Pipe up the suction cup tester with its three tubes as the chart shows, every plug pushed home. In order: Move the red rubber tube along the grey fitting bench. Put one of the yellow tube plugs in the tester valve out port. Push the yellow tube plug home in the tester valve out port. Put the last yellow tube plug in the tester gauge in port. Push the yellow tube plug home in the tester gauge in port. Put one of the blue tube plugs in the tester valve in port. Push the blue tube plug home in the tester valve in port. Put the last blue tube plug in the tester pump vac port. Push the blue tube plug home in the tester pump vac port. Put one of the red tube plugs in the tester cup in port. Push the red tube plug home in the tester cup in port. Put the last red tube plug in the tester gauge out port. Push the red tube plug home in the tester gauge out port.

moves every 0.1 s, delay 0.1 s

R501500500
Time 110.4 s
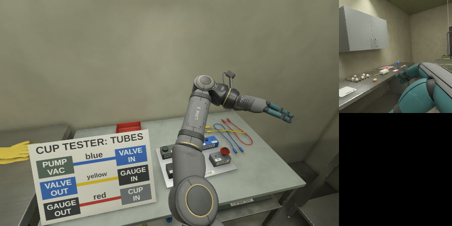C534 R576566350585551514534468412081t513490603i518589604m503590605e512585296 E513534

E490505
E465518
E436534
E416544
E417543
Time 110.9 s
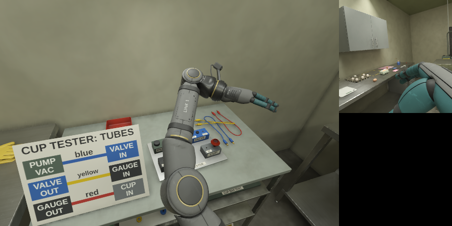C538 R557565361582551526546468417081t513490603i518589604m503590605e502584297 E505538

E440531
hold
hold
hold
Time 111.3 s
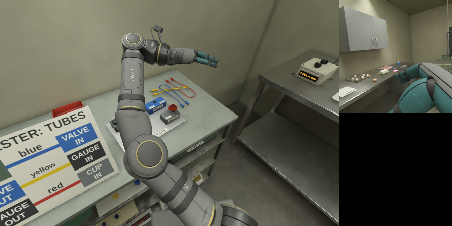C546 R523562372573551546565468431081t513490603i518589604m503590605e485581297 E490546

hold
hold
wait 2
B503496504
B509488512
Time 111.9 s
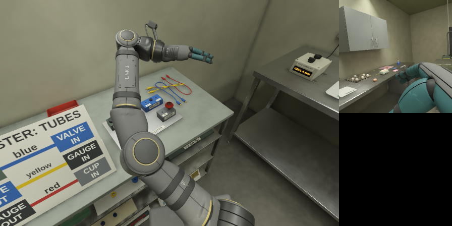C546 R521562373573551546566468432081t513490603i518589604m503590605e484581297 E490546

B518479522
B525470531
B532463539
B538457546
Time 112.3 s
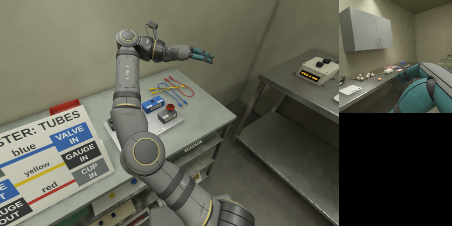C546 R522562373573551547566468432081t513490603i518589604m503590605e485581298 E490546

B543452551
R501500502 B545449554
B546447556
B546447556
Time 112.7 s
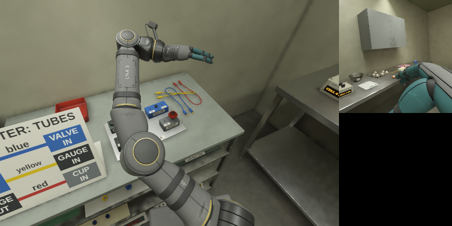C546 R522562373573551546566468432081t513490603i518589604m503590605e484581297 E490546

B545449554
B542453550
B537458545
B531464539
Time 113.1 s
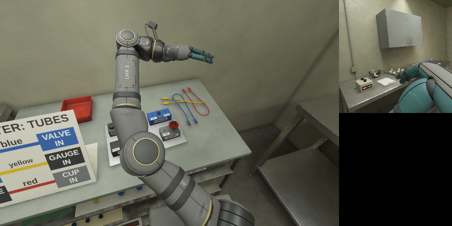C546 R522562372572551546566468432081t513490603i518589604m503590605e484581297 E490546

B524471531
B517480521
B509489511
hold
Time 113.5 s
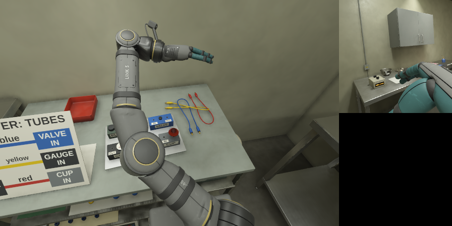C546 R521562372572551546566468432081t513490603i518589604m503590605e484581297 E490546

hold
hold
hold
hold
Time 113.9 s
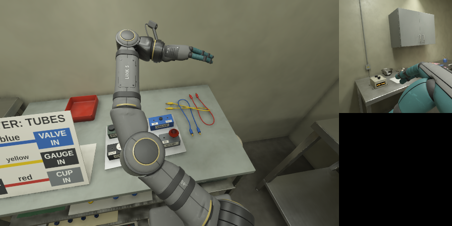C546 R522562373573551546566468432081t513490603i518589604m503590605e484581297 E490546

R501502500
R501508500e500508500
R501517500e500517500
R501525501e500525500
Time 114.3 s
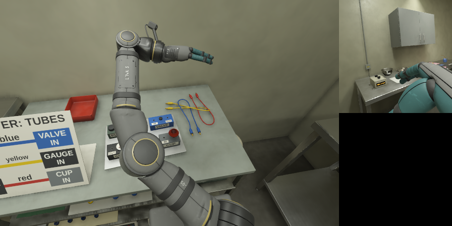C546 R522562372573551546566468432081t513490603i518589604m503590605e484580297 E490546

R501531501e498528498
R501529501e498527499
R501526500e499526499
R502525500e500525500
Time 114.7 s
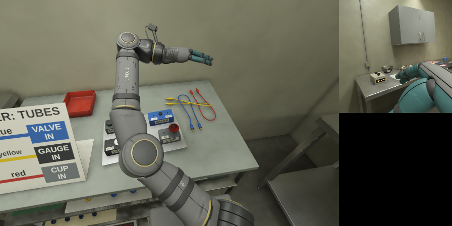C546 R521564373572551547566468432081t513490603i518589604m503590605e484580297 E490546

R502525500e500525500
R501525500e500525500
R501523500e501524501
R501518500e503523503
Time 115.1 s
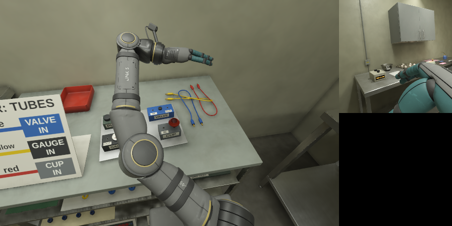C546 R522564372573551546566468432081t513490603i518589604m503590605e483581296 E490546

hold
hold
hold
hold
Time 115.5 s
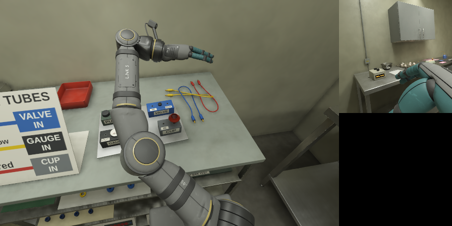C546 R522562372573551546566468432081t513490603i518589604m503590605e484581297 E490546

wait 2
Rm500499500
Ri498500500m500487500
Ri497500500m500460488
Ri496500500m501454471
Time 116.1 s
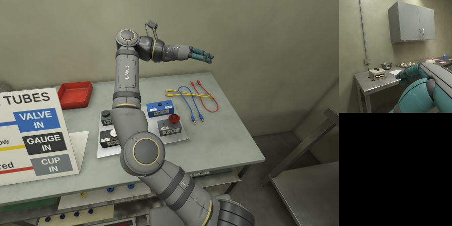C546 R522562372573551546566468432081t513490603i517589604m503581605e484581297 E490546

Ri497500500m502466461
Rm502485470
hold
Rm500499495
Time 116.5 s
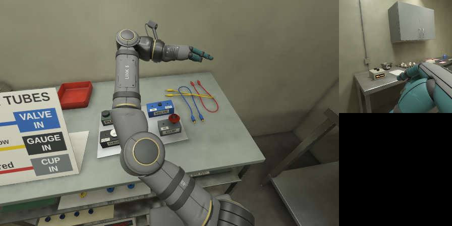C546 R522562372573551546566468432061t513490603i513589604m505537566e484581297 E490546

Rm500500498
hold
R499497499500498501500
R496491496499495501500
R492482492499492502500
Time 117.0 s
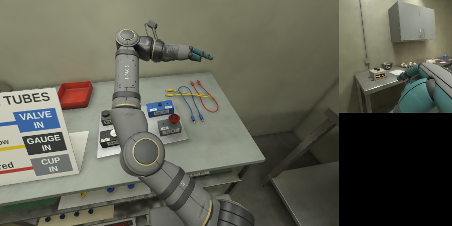C546 R521561372571551548568468434061t513489603i513589604m505537562e484580296 E490546

R489475488498488503500
R487468485497485504500e499484474
R487462481496481505500e501481468
R489458477496478505500e504478463
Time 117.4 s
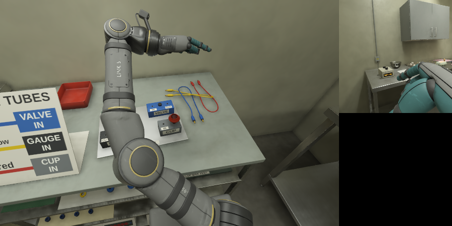C546 R517553368562555556577469445061t513489603i513589604m505537562e484576290 E490546

R493455475495474506500e509474457
R498455474494472505500e515472454
R505457475493469505500e522471454
R512462479492467504500
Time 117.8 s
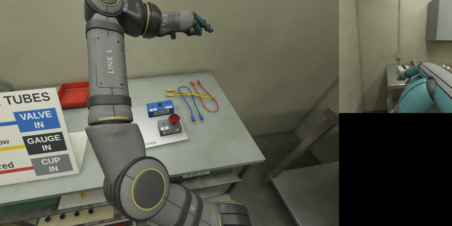C546 R513535359534564569594473479061t513489603i513589604m505537562e488565272 E490546

R519469485491466503500
R524479495489465502500
R527490506488464501500
R527503518488463499500e552476484
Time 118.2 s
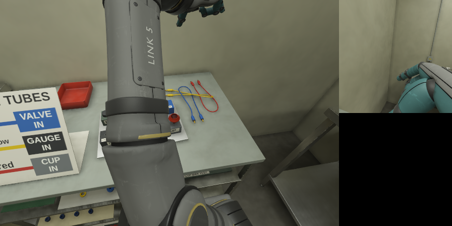C546 R518527355506572569595475517061t513489603i513589604m505537562e499557262 E490546

R523517529488463498500e553479493
R516531539487463496500e552483503
R506544546487464494500e547487514
R495556550487464492500e541491523
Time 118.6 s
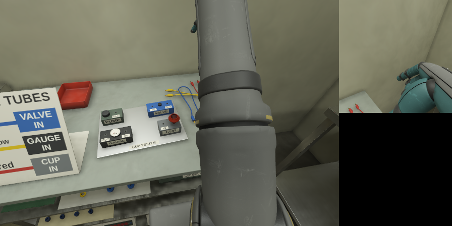C546 R525534364480582554577479561061t513489603i513589604m505537562e517550258 E490546

R484566550487465490500e534494529
R474573548488466489500e525497534
R466578542489467488500e517500536
R461579535490469487500
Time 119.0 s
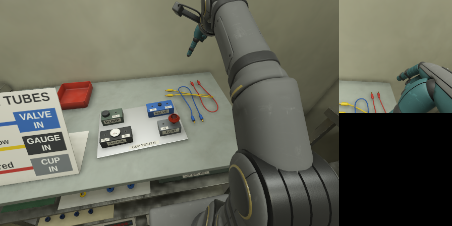C546 R519557381473592529542484589061t513489603i513589604m505537562e530547268 E490546

R458578526492471486500
R458574519493474486500
R460569512494476487500e492506527
R464561507495479488500e489506523
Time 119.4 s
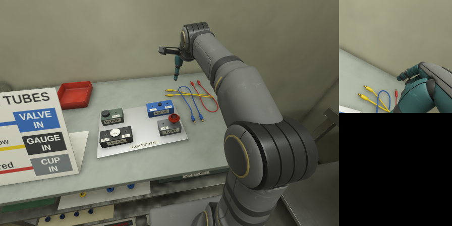C546 R504585389482598511506490599061t513489603i513589604m505537562e532548280 E490546

R469552503496482490500e487506518
R476542500498485491500e490505514
R483532499498489494500e492504510
R489520499499492496500
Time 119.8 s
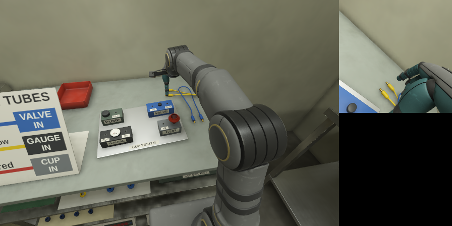C546 R494605390494600503482496598061t513489603i513589604m505537562e527551288 E490546

R494511500499496498500
R498503500
hold
hold
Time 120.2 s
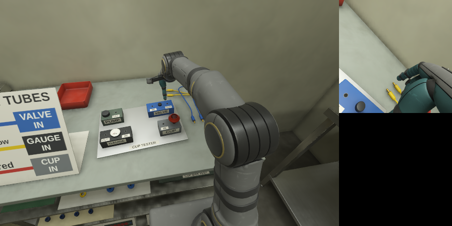C546 R492607389496600502478497598061t513489603i513589604m505537562e527551290 E490546

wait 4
R506500502500502499500t500503501i500497501
R512500504500505499500t500508501i499492501
R522501508500510498500t500511497i499489496
R531501511499514497500t500512492i500488490
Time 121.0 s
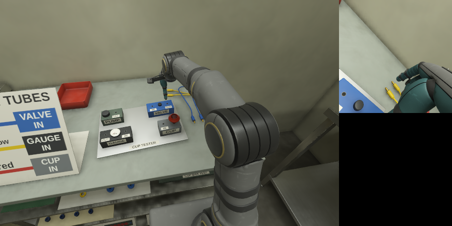C546 R494607390497600503481497598056t513493604i513585605m505537562e527551290 E490546

R540502514498518495500t500511487i500489487
R546502516498520494500t500510489i501490491
R550502517498522494500t500511493i501490495
R551503518497523494500t501510497i501490499
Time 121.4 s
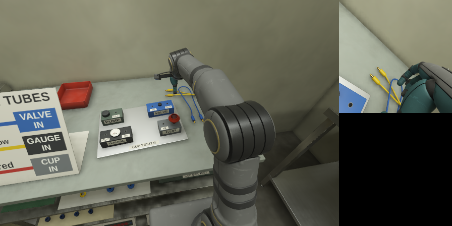C546 R506608394502600501500499600032t513508593i513568593m505537562e526552292 E490546

R551503518497523495500t501505499i501495500
R550503518497522495500t500502500i500495500
R546502516497520495500t500501500i500497500
R540502514497518496500
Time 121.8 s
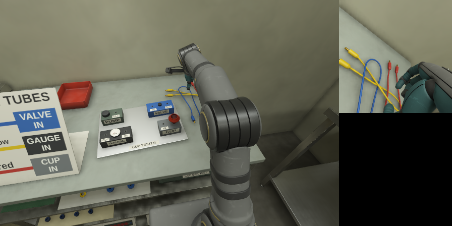C546 R526609401508600495531502595018t514517591i514559592m505537562e525557301 E490546

R530501511498514497500t500504500
R521501507498510498500t500503499i500497499
R511500504t501512496i502488495m500500498
Rt500502500i500499500m500499500
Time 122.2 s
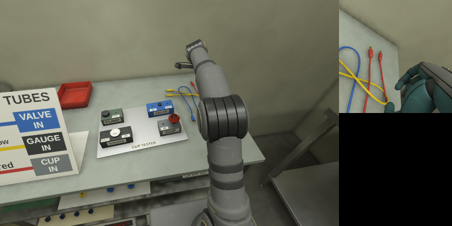C546 R536610404510599491545503589014t514520590i514557591m505537562e525560305 E490546

Rt500499501i499504501m500500501
Rm500500501
hold
R501500500
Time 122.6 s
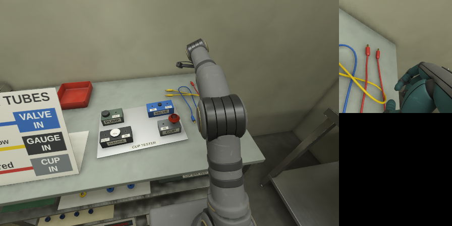C546 R537610405511599490546504588011t514522590i514556591m505537562e525560306 E490546

R503502498501498501500
R506504496502496502500
R510507492504493505500
R515510489505490507500
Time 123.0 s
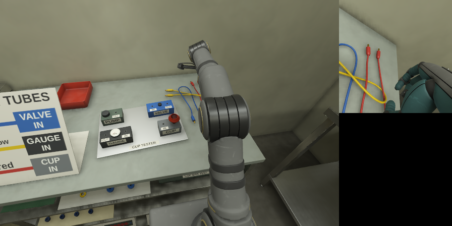C546 R538611404510599492544503590013t514522590i514557591m505537562e526559305 E490546

R519514485506486510500
R523516483506484512500
R524517482506482513500
R525517482506482513500
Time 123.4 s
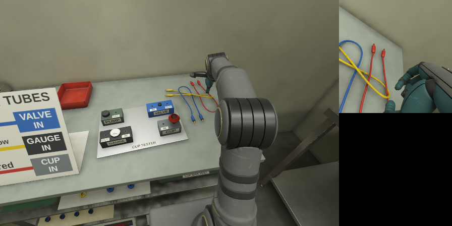C546 R545616399498600499528501596013t514521590i514557591m505537562e532554298 E490546

R525517482506482513500
R525517482505482514500
R525518482504482514500
R524518484503482514500
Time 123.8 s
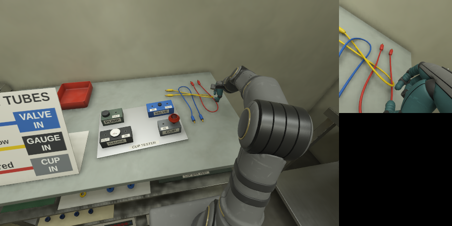C546 R553622393482598504507497600013t514521590i514557591m505537562e542553293 E490546

R520517486503483513500
R516515489502485512500
R511513493501488509500
R506510496501492507500
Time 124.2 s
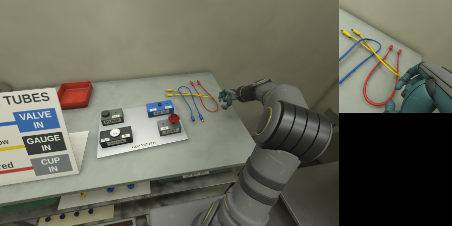C546 R559628388466594502488494599013t514521590i514557591m505537562e551556295 E490546

hold
R501502499500498502500
hold
hold
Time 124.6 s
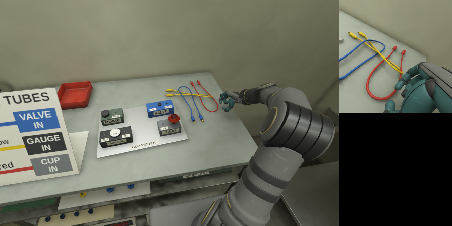C546 R560630387462592500482493598013t514521590i514557591m505537562e555558296 E490546

hold
hold
hold
R499500500
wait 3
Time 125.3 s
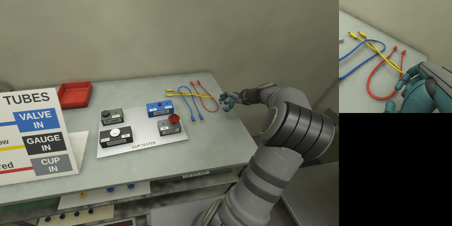C546 R560630387462592500482493598013t514521590i514557591m505537562e556558297 E490546

R494506501500499501500
R488512502499499503500
R482520503499498505500
R481522503499499505500
R486521502499499504500
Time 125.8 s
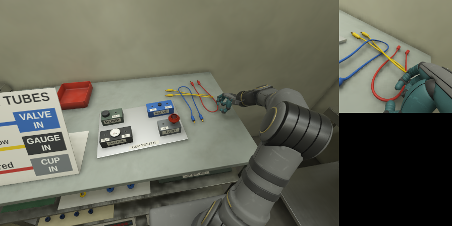C546 R556633387459591499481493598013t514521590i514557591m505537562e556559298 E490546

R493515501
R498508501
hold
hold
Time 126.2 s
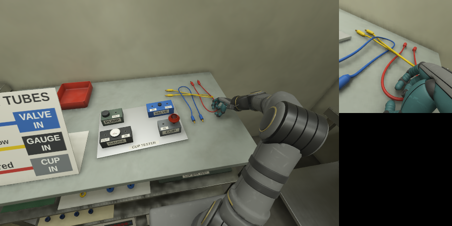C546 R552639388456590497481493598013t514521590i514557591m505537562e558561300 E490546

hold
Rt500503500i500498500
Rt501505500i501496500
Ri501496500
Ri500496500
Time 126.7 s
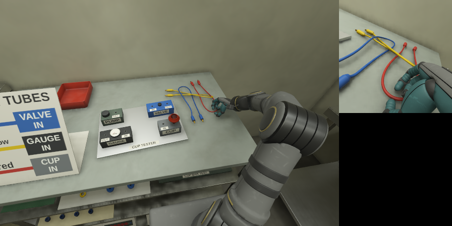C546 R552639388456590497481493598008t514525590i515555591m505537562e558561300 E490546

Ri500496500
Rt500501500i500496500
Rt500502500i501496500
Rt500503500i501496500
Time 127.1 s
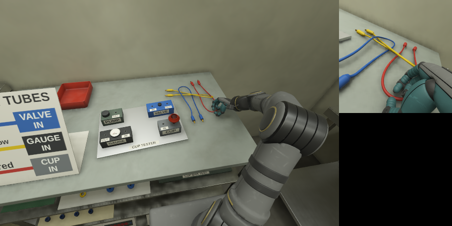C546 R552639388456590497481493598004t515527590i515550591m505536562e558561300 E490546

Rt500503500i501496500
Rt500503500i500496500
Rt500504500i500496500
Rt500504500i500496500
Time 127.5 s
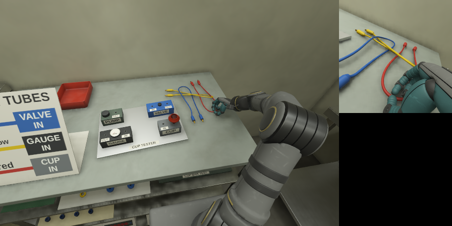C546 R552639388456590497481493598000t515531591i516545592m505536562e558561300 E490546

R501500500t500504500i501496499
R501500498t500505500i501495499
R502499494t500503499i501495498
R503499487t500504497i500496497
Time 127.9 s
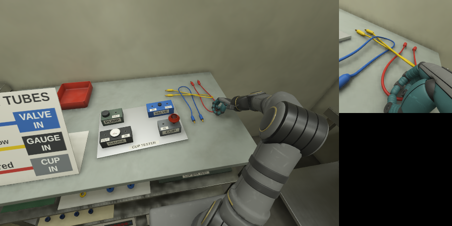C546 R553639387456590498481493598000t515532592i516544593m505536562e558561300 E490546

R505499480t500507495i501493495m500500498
R507499472t501510494i502491494m500500497
R508499466
R509499461m500500497
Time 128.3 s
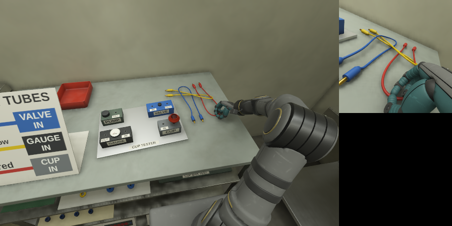C546 R555639380456590498481493598000t515532592i516544592m505537560e557559296 E490546

R510499459
R510499459m500500497
R510500459
R510500459m500500497
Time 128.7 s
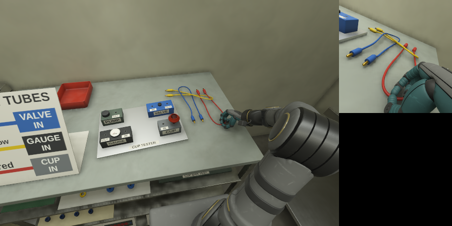C546 R558639366456590498481493598000t515532592i516544593m506537557e554554288 E490546

R509500459
R510499459m500500498
R509499460m500501498
R509500463
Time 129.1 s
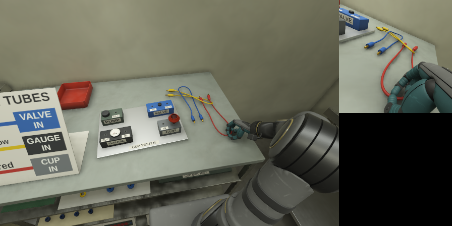C546 R562638349456590498481493598000t515532592i516544593m506537554e550550280 E490546

R507500467
R506500476
R504500484
R502500492
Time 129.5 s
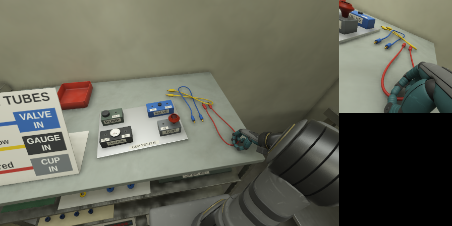C546 R564638340456590498481493598000t515532592i516544593m506538553e547549277 E490546

hold
hold
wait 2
Rt500505496i501496496m500500501
Rt500497498i500506498m500497504
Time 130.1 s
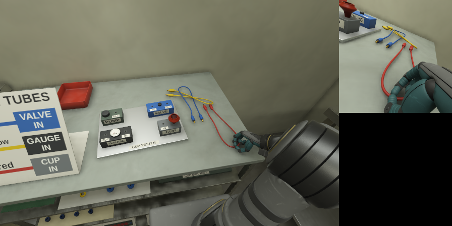C546 R564638338456590497481493598000t515532592i516544593m506538553e547549277 E490546

Rt500490499i499513499m500499508
Rt499489500i498513500
Rm500501505
Rt500497500
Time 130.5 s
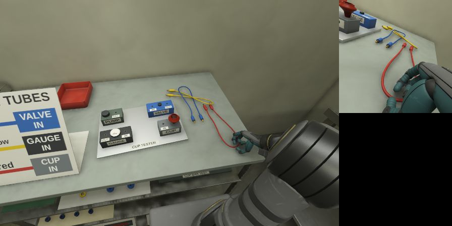C546 R564638338456590497481493598010t514523590i514556591m506536561e547549277 E490546

hold
R500499501
R500495502
R499489504
R496483512500500501500
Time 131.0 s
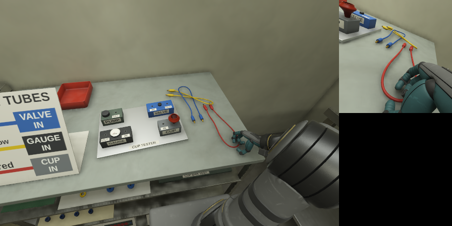C546 R564638339456590497481493598013t514522590i514558591m506537562e546549276 E490546

R493480522
R488480537499500502500
R485481548499500502500
R482484557499500503500
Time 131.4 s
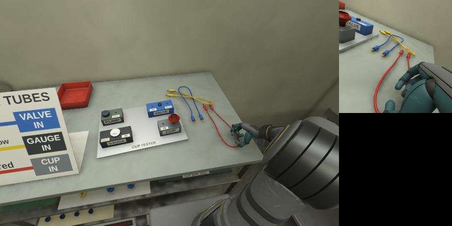C546 R562632345455589497481493598013t514522590i514558591m506537562e545549277 E490546

R481487561
R479489563500501502500
R479489563500501502500
R478490562500501502500
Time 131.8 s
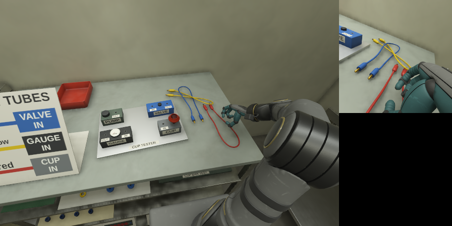C546 R555626366452588496481494598013t514522590i514558591m506537562e549551284 E490546

R476492561500500502500
R471496558500500502500
R466499556500501502500
R460503552500501503500
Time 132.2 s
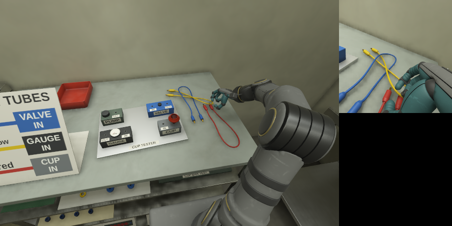C546 R545623389450586495481495598013t514522590i514558591m506537562e553559299 E490546

R457505550
R455508548500501502500
R454508547500501502500
R454509547500501502500
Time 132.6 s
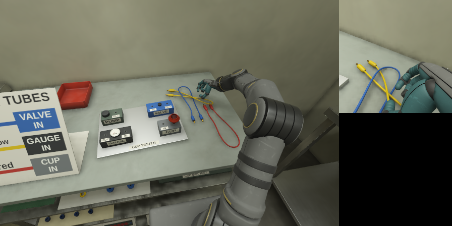C546 R532624405448585494481495598013t514522590i514558591m506537562e552565308 E490546

R455510546500500502500
R459511541500500502500
R466512534
R476511524
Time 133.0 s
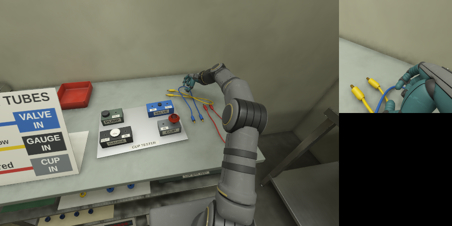C546 R516628420445584494481495598013t514522590i514558591m506537562e545577321 E490546

R486509515501501501500
R493505507
hold
R500501501500500500500
